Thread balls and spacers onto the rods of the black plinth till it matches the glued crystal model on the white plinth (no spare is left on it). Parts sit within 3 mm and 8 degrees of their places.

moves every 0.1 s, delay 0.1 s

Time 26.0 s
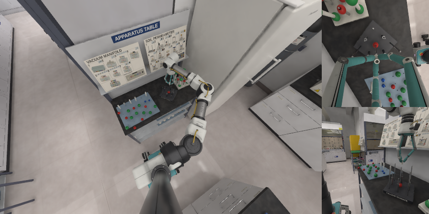C564 R519725428499600497470497405008t500493699i511507699m490507699e571656352

hold
hold
R500498498500499500500
hold
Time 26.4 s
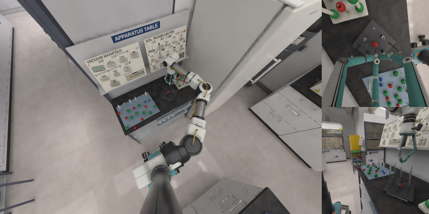C564 R519726428498600494473494404008t500493699i511507699m490507699e569656353

hold
R499504498500500499500
R499510498
R498514498501500499500
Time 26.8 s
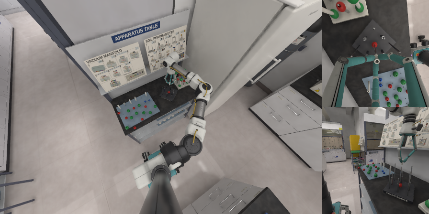C564 R519726428498600494474494404008t500493699i511507699m490507699e569656353

R499513498
R500512498
R500514498i487492494
R499524498
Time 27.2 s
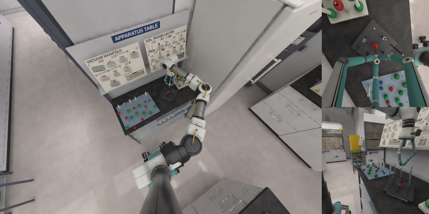C564 R519732428499600495474495404008t500493699i511507699m490507699e569658353

R499534498
R499541498
R500544498
R499542498e492517501
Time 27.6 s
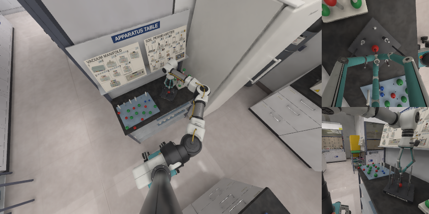C564 R519744428499600494474494404008t500493699i511506699m490507699e568663353

R500538498e492515501
R500529499e492512501
R500520498e494510501
R499509498e496506501
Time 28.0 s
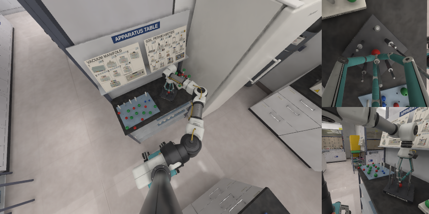C564 R519759428499600494474494404008t500493699i511506699m490507699e566669353

Re497504501
hold
hold
hold
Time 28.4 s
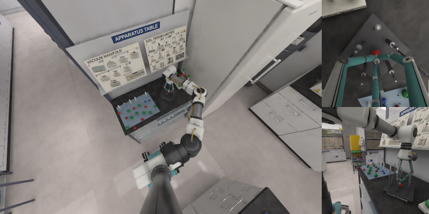C564 R519760428499600495474495404008t500493699i511506699m490507699e566670353

Rt500503499i493497498m506498498
Rt500499500i499500500m500500501
R500497499i501500500m499500500
R500495499t500499500i501501500m499501500
R500487499t500498500i502501500m498501500
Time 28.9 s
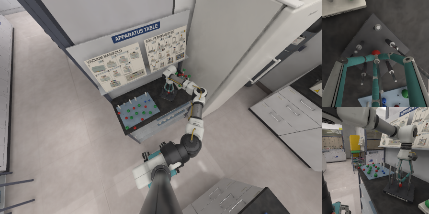C564 R519760428499600495474495404011t500491699i512507699m489507700e566670353

R499477498t500497500i502501500m498502500
R499462498t500492500i504502500m495502500
R499451498m497501500
R500443498t500495500i501500500e502476503
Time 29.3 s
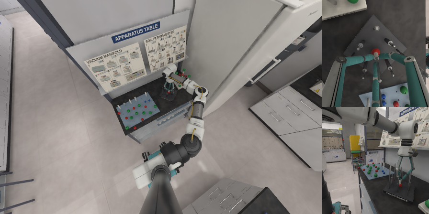C564 R519753428499600495474495404018t500487699i515508699m486509699e567667353

R498442497500501499500
R489446493500505499500
R477453488500509499500
R462467481501513499500
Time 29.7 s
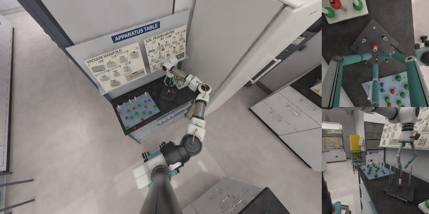C564 R518733428499600495472495404023t500482699i516509699m485509700e569659353

R450481475501515499500
R443492471502516499500e483499506
R441498471502516499500e480500506
R442506472502515500500e477504507
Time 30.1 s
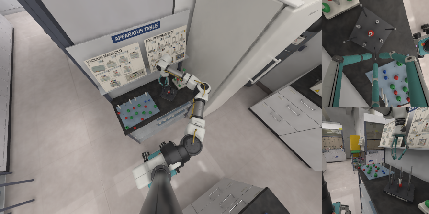C564 R500725419500600498453498412023t500482699i516509699m485509700e563656355

R444516473501513500500e474508507
R450527475501511500500
R456534478500508500500
R464538481501506501500
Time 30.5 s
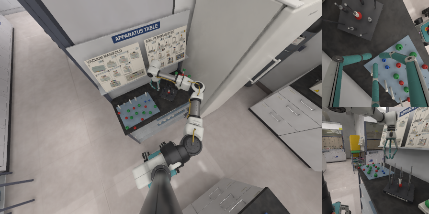C564 R481732411500600499440500420023t500482699i516509699m485509700e555660358

R469541484501504501500
R474543486
R476544487500502500500e482519500
R478546489
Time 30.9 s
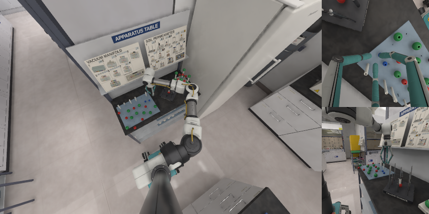C564 R470747406500600500436500423023t500482699i516509699m485509700e548667358

R480544490
R484538491
R489529493
R494516495
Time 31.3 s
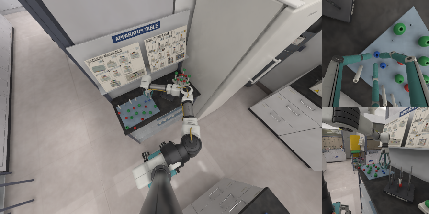C564 R464761403501600499435500424023t500482699i516509699m485509700e543673358

hold
hold
hold
R499507499t500497500i502502500m497501500
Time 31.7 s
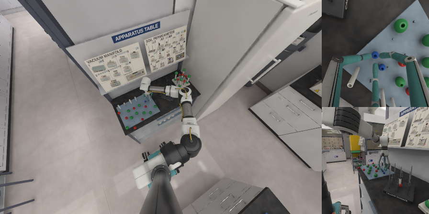C564 R463765402500600500435500424023t500482699i516509699m485509700e542675357

R499515499t500492500i507504500m493504500
R500521499i506504500
R500520498
R500513499
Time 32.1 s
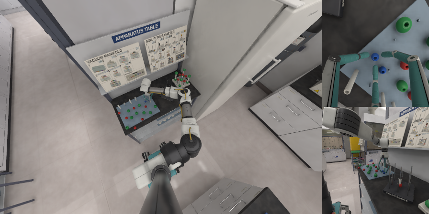C564 R463771402500600499435500424038t500475699i522512700m478513700e541677357

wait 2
R500499498
R500499498
Rt500503500i498499500m503498500
Rt500505500i496497500m504497500
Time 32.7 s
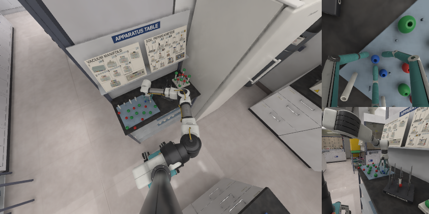C564 R463774402500600500435500424039t500474699i522513700m478513700e540679356

Rt500505500m504497500
Rt500505500i496498500m504498500
Rt500505500i495498500m505498500
Rt500505500m505498500
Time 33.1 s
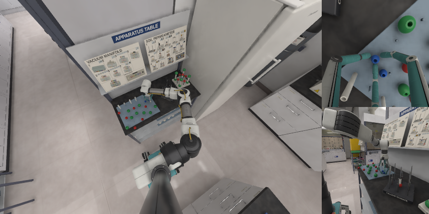C564 R463774402500600500435500424028t500480699i518510699m482510700e540679356

Rt500505500i496498500m504497500
Rt500501500i496497500m500499500
Rt500503499i496498499m504498499
Rt500507497i491494496m510494496
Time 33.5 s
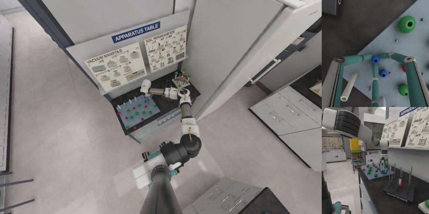C564 R463774402500600500435500424020t500484700i514509700m485508700e540679356

R500497499t500510496i490494495m513493495
R500490499t500509497
R500480499m511494496
R500470499t500508498i490493497m510493496
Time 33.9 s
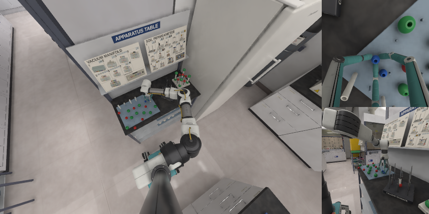C564 R463773402500600500435500424018t500485699i513508699m487508699e540679356

R501464499e507482503
R502460500e506479504
R504460500
R507460502
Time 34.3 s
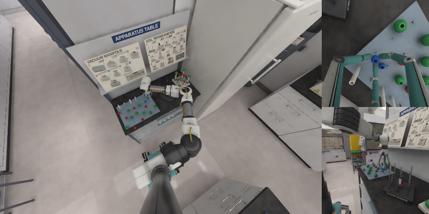C564 R463761402500600500435500424018t500485699i513508699m487508699e543673358

R509461502500499500500
R514460504
R519457507500498500500
R529456512500497500500
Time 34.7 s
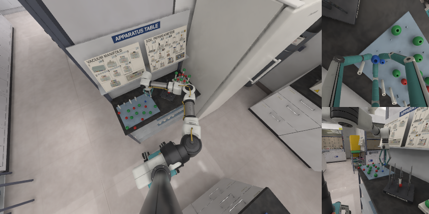C564 R468746404500600500436500423018t500485699i513508699m487508699e549665358

R537458516500496500500
R545463518499496500500e527482496
R549469520499496499500e526483495
R552474522500495499500
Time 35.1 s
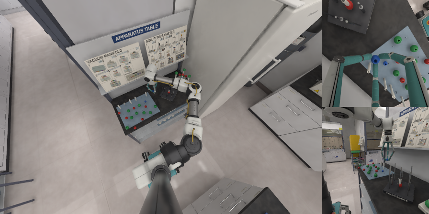C564 R479733409499600500439500421018t500485699i513508699m487508699e556660357

R554480523500495499500
R556486524500495500500
R557492524500495500500
R555497522500495499500
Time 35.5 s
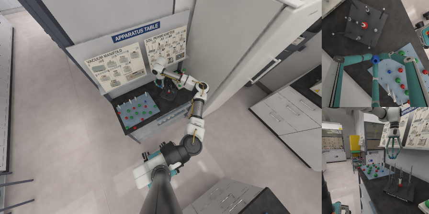C564 R498726418500600500444500417018t500485699i513508699m487508699e565657355

R550502520501495499500e516500494
R538507515e511501496
R525510510e507502497
R512509504
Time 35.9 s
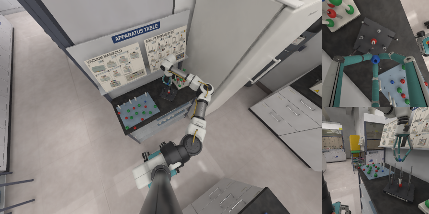C564 R516727426500600500449500414018t500485699i513508699m487508699e572657352

hold
hold
hold
R500504498498500501500
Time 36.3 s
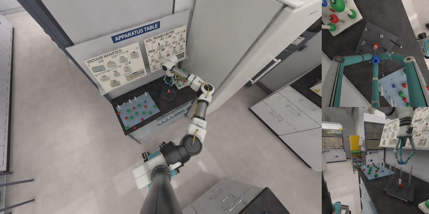C564 R519729428500600500449500414018t500485699i513508699m487508699e573657352

R501510498497500502500
R500513498
R500512498499500501500i491492496m509492497
R499512498
